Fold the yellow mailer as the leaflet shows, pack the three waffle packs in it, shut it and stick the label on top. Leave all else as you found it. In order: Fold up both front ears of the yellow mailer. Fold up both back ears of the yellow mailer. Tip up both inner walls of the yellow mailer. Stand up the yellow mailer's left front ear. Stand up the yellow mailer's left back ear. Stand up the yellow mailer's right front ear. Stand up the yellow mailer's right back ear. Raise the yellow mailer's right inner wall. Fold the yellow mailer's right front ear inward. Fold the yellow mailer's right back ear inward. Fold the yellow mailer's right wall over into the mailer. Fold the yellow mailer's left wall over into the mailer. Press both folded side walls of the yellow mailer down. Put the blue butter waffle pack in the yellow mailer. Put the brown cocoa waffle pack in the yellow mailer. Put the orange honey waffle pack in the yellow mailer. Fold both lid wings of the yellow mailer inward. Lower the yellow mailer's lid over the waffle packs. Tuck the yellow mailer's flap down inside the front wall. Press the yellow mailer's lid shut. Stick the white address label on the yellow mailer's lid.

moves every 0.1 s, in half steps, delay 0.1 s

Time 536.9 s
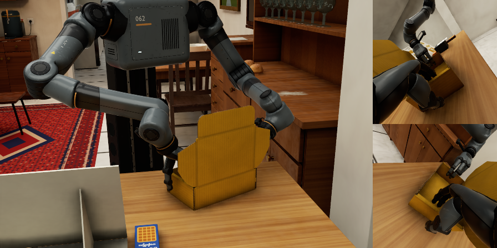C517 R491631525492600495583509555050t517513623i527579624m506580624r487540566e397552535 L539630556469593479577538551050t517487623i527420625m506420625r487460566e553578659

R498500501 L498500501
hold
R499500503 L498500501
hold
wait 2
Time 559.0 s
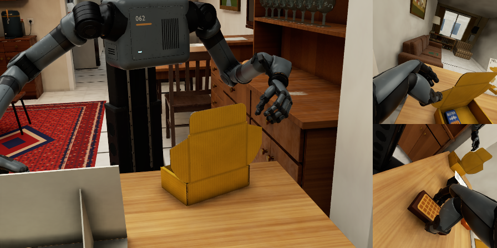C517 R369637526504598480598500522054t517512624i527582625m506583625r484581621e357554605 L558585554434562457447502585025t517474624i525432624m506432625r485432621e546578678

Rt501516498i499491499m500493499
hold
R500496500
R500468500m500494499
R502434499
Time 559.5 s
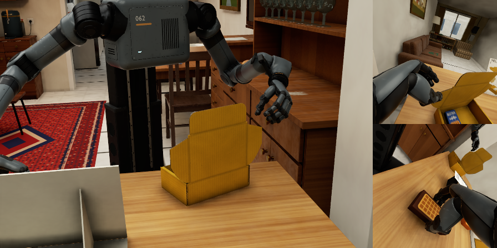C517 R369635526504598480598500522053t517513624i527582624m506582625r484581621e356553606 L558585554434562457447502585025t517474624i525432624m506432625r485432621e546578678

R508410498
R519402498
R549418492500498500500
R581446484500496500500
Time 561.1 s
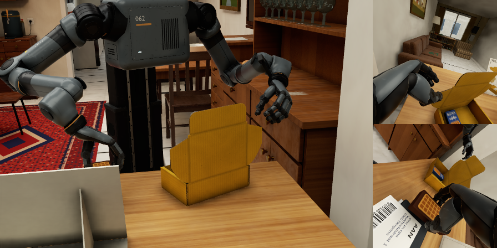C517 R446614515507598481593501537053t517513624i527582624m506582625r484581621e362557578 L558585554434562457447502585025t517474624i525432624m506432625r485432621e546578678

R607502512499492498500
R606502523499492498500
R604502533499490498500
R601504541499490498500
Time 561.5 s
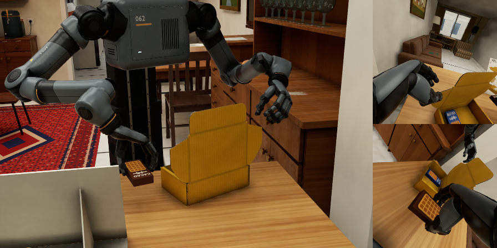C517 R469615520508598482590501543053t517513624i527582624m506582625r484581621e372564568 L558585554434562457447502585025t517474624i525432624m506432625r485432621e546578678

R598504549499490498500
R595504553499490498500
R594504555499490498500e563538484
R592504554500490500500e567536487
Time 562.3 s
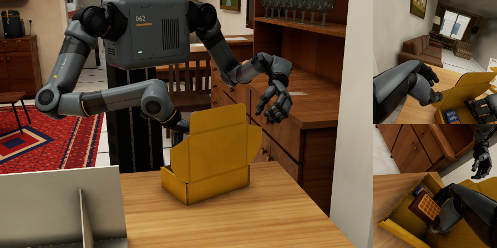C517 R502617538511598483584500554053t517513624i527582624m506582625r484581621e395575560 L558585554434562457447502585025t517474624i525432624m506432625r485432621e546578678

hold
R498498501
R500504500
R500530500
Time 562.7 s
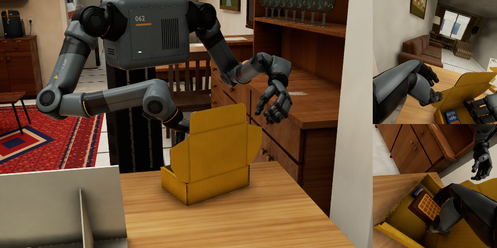C517 R502618538511598483585500553053t517513624i527582624m506582625r484581621e395576560 L558585554434562457447502585025t517474624i525432624m506432625r485432621e546578678

R500558500
R498578501
R498586501
R498568501
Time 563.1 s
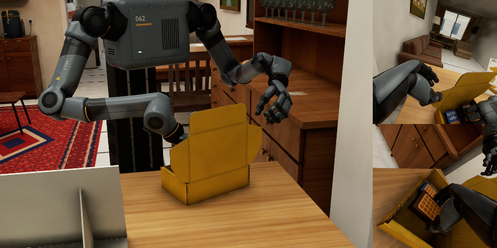C517 R502633538511598483585500553053t517513624i527582624m506582625r484581621e396578563 L558585554434562457447502585025t517474624i525432624m506432625r485432621e546578678

R498540501t500512499i500494500m500496500
R500516500t500504500i500498500m500499500r500499500
Rt500499500i500501500m500501500r500501500
R498506501t500499500m500502500r500502500
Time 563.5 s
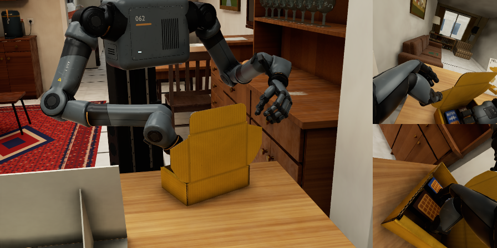C517 R502637538512598483585499553055t517511624i527583624m506583625r484581621e397578564 L558585554434562457447503585025t517474624i525432624m506432625r485432621e546578678

Rt500499500i500502500m500502500r500502500
Rt500498500i500503500m500503500r500503500
Rt500497500i500504500m500505500r500504500
Rt500497500i500502500m500505500
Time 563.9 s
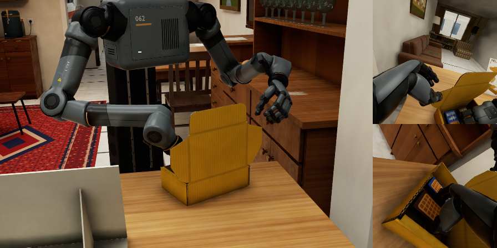C517 R501638538512598483585499553061t517508624i527586624m506585624r484585621e396578564 L558585554434562457447502585025t517474624i525432624m506432625r485432621e546578678

Ri500501500m500505500
Rm500504500
R501502502m500504500
hold
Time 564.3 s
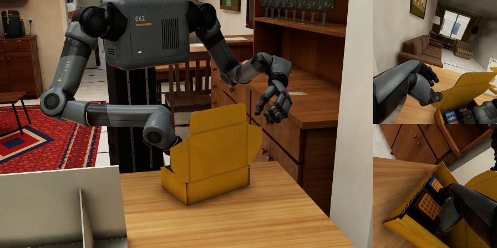C517 R501638538512598483585499553064t517507624i527586624m506588624r484586621e397578564 L558585554434562457447502585025t517474624i525432624m506432625r485432621e546578678

hold
hold
R501470502m500501501e500500500
R501434502
R500408500m500498500
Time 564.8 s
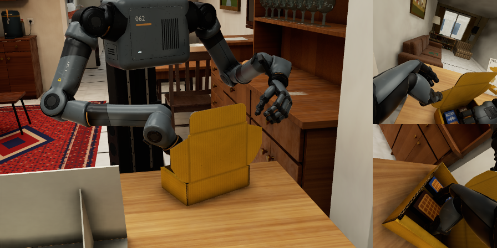C517 R502633539512598483585499553065t517507624i527586624m506590625r484586621e396578564 L558585554434562457447502585025t517474624i525432624m506432625r485432621e546578678

R494404496501502502500t500496500i500503500m500500499r500504500
R470422483503514501500t500494500i501505500m500503500r499506500
R444452471504528498500
R430478464504536498500m500502500e443490540
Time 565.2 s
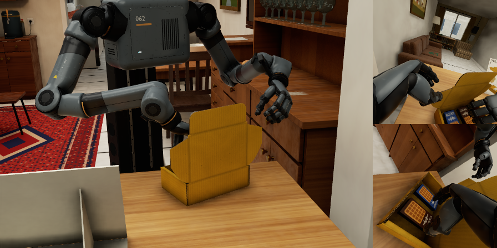C517 R498616536510598483588499547071t516503624i528590624m506591625r483591621e389574563 L558585554434562457447502585025t517474624i525432624m506432625r485432621e546578678

R424490460504536498500e447492547
R424496460504538500500
R424498460504538500500
R426500460504538498500
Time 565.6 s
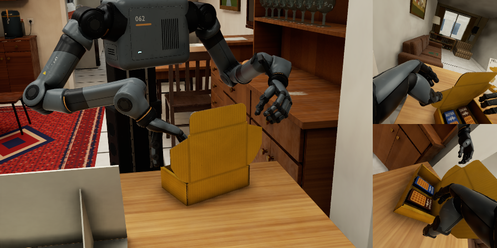C517 R479613527506599484598497517074t516501624i528591624m506592624r483592621e378572573 L558585554434562457447502585025t517474624i525432624m506432625r485432621e547578678

R426498460504536498500
R427498461504536498500
R429500462504538500500
R433500461504538500500e489500543
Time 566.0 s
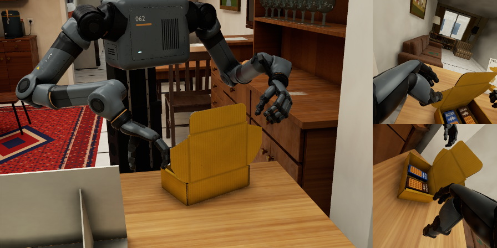C517 R465613519504599485600495493074t516501624i528591624m506592624r483592621e371569583 L558585554434562457447502585025t517474624i525432624m506432625r485432621e547578678

R435500460504538498500
R436500462505538497500
R436500462504536500500
R438500461504536500500
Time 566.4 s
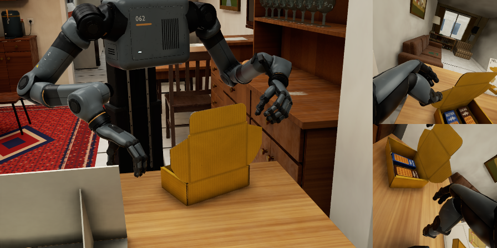C517 R449613510501599489592495462074t516501624i528591624m506592624r483592621e369569590 L558585554434562457447502585025t517474624i525432624m506432625r485432621e546578678

R440500462504538498500
R440500462504538498500
R440500462504538498500
R440500462504538500500
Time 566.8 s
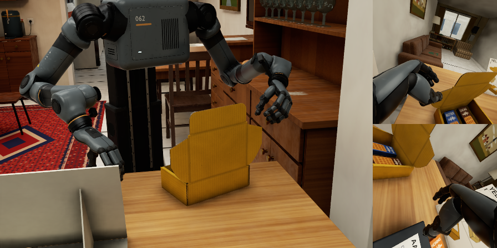C517 R438613502500600492580495440074t516501624i528591624m506592624r483592621e370571595 L558585554434562457447502585025t517474624i525432624m506432625r485432621e546578678

R440502462504536500500
R442502461504536498500
R442502461504538498500
R442500461504538500500
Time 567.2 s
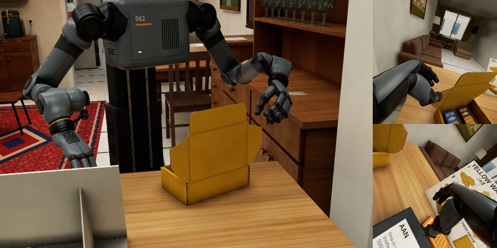C517 R425613494499600496560497420074t516501624i528591624m506592624r483592621e373573595 L558585554434562457447502585025t517474624i525432624m506432625r485432621e546578678

R440500462504536500500
R440508462504536498500
R444518464504536498500
R460538475503526501500
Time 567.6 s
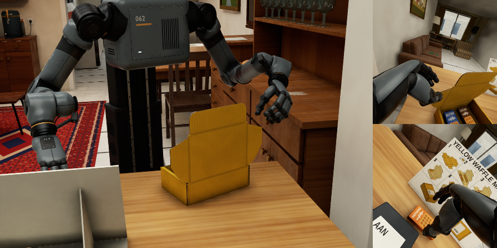C517 R410615485500600500532500405074t516501624i528591624m506592624r483592621e376575593 L558585554434562457447502585025t517474624i525432624m506432625r485432621e546578678

R480554485501514502500
R494540496
hold
R500500500
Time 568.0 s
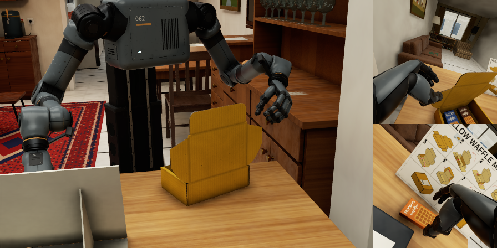C517 R408622483500600500526501404074t516501624i528591624m506592624r483592621e379577592 L558585554434562457447502585025t517474624i525432624m506432625r485432621e546578678

hold
R500502500i500499500r500499500
R500520500t500501500m500499500
R502538499t500503500i500496500m500497500r500497500
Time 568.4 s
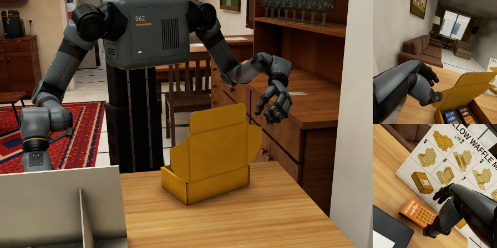C517 R407624483499600500527500404074t516501624i528591624m506592624r483592621e379577592 L558585554434562457447502585025t517474624i525432624m506432625r485432621e546578678

R502550499t500508500i499491500m500492500r501492500
R502554499t500512500i499488500m500488500r501488500
R500550500t500512500i499494500m500489500r501489500
R500540500t500504500i500495500m500495500r500495500
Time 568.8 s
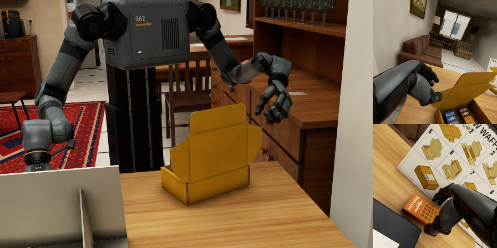C517 R408634483499600500527501404054t516510624i527581624m506582625r484582621e382579592 L558585554434562457447502585025t517474624i525432624m506432625r485432621e546578678

R501524502t500503500i500500501m500501500r500497500
R500518504502500499500t501505500i500496500m500499500r500499500
Rt501509500i500495500m500497500r500499500
Rt501510499i500494499
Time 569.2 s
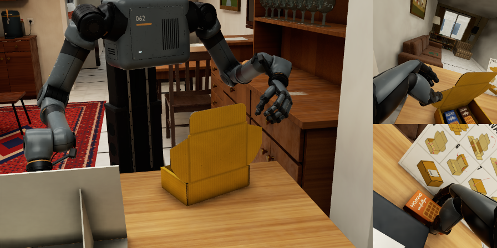C517 R408638483500600500527500404054t516510624i527581625m506581625r484580621e383579592 L558585554434562457447502585025t517474624i525432624m506432625r485432621e546578678

Rt501511499
R498502501t501512499i499494499m500497499r500498500
Rt501513499i499493499
Rt501514499i499492499m500496499e482488495
Re459472488
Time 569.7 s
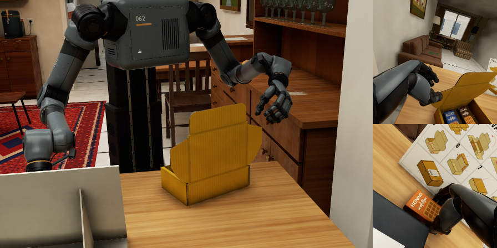C517 R408638483500600500527500404053t516511623i527580624m506581624r484580621e381579592 L558585554434562457447502585025t517474624i525432624m506432625r485432621e546578678

Rt502516499i499491500r500497500e448462482
Re449458480
Re452456478
Re461462478
